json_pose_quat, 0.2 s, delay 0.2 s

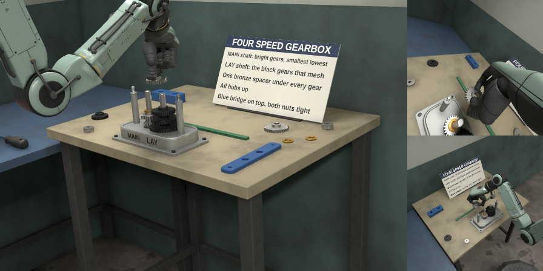R 573 55 149, -4 10 -99, 85 53 2, 9, tips 22 35 129, 24 74 131, 8 54 76, -13 51 67. Base. Camera -426 -1104 494, 67 67 -32, 69 -72 -6
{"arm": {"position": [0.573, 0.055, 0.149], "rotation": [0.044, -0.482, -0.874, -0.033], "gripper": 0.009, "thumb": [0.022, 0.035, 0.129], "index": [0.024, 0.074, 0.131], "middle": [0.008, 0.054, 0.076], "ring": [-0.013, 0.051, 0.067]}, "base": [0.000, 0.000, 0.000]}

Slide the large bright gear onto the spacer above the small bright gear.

{"arm": {"position": [0.517, 0.027, 0.159], "rotation": [0.049, -0.478, -0.876, -0.029], "gripper": 0.000, "thumb": [0.024, 0.051, 0.122], "index": [0.027, 0.059, 0.123], "ring": [-0.013, 0.051, 0.068]}}
